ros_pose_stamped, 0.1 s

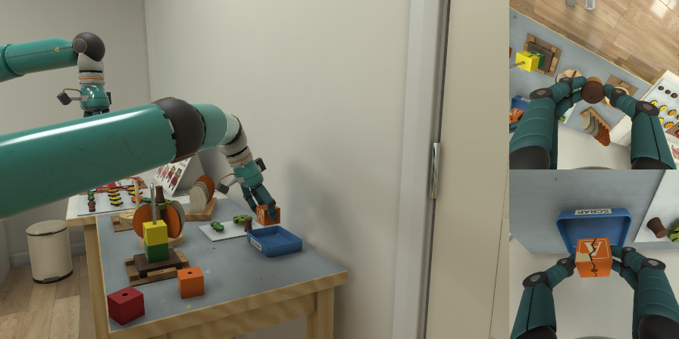R 749 -109 94, 41 -14 -90, 31 95 -1, 39, tips 0 -29 145, 12 28 146, -12 28 147. L 468 202 264, 0 0 -100, -10 99 0, 22, tips 0 20 145, 12 -19 146, -12 -20 146. Base. Camera 130 -718 361, 68 71 -18, 72 -69 -2
right_pose: {position: {x: 0.7487, y: -0.1093, z: 0.0939}, orientation: {x: 0.153, y: 0.963, z: -0.038, w: 0.219}}
right_gripper: {position: 0.0391}
right_thumb: {thumb_x: 0.0000, thumb_y: -0.0286, thumb_z: 0.1451}
right_index: {index_x: 0.0115, index_y: 0.0276, index_z: 0.1464}
right_middle: {middle_x: -0.0115, middle_y: 0.0275, middle_z: 0.1466}
left_pose: {position: {x: 0.4677, y: 0.2022, z: 0.2645}, orientation: {x: 0.051, y: -0.999, z: -0.001, w: 0.000}}
left_gripper: {position: 0.0223}
left_thumb: {thumb_x: 0.0000, thumb_y: 0.0203, thumb_z: 0.1446}
left_index: {index_x: 0.0115, index_y: -0.0186, index_z: 0.1456}
left_middle: {middle_x: -0.0115, middle_y: -0.0196, middle_z: 0.1460}
base: {forward: 0.0000, left: 0.0000, turn_left: 0.000}

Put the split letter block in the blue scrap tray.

right_pose: {position: {x: 0.7508, y: -0.1081, z: 0.0720}, orientation: {x: 0.154, y: 0.961, z: -0.036, w: 0.227}}
right_gripper: {position: 0.0246}
right_thumb: {thumb_x: 0.0000, thumb_y: -0.0173, thumb_z: 0.1422}
right_index: {index_x: 0.0115, index_y: 0.0181, index_z: 0.1445}
right_middle: {middle_x: -0.0115, middle_y: 0.0179, middle_z: 0.1446}
left_pose: {position: {x: 0.4677, y: 0.2020, z: 0.2643}, orientation: {x: 0.051, y: -0.999, z: -0.001, w: 0.000}}
left_gripper: {position: 0.0077}
left_thumb: {thumb_x: 0.0000, thumb_y: 0.0068, thumb_z: 0.1396}
left_index: {index_x: 0.0115, index_y: -0.0087, index_z: 0.1428}
left_middle: {middle_x: -0.0115, middle_y: -0.0052, middle_z: 0.1405}
base: {forward: 0.0001, left: 0.0000, turn_left: 0.000}
